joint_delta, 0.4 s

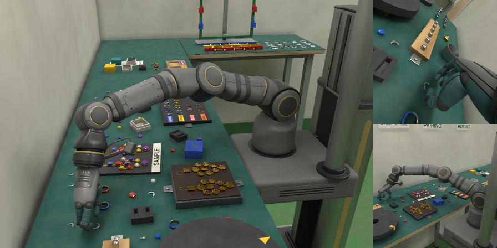R joints -11 64 41 40 -9 57 -50, 572 345 13, 0 0 -100, 24 97 0, 11, tips 15 23 90, 15 56 92, 6 36 63. Torso joints 395. Base. Camera 447 901 504, -11 -89 -45, -99 12 0

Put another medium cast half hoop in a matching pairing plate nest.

R508495500533501474500499t500500500i500499499m500500500
